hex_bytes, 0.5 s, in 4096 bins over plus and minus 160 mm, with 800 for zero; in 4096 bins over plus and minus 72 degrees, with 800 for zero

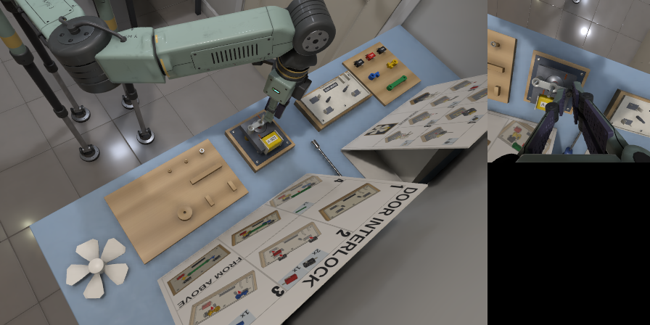R 157 555 394, 0 100 0, 56 0 83, 12. Camera 642, 14 90 42, 99 -16 0

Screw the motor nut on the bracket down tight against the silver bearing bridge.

7FF7FC801800800800FF3
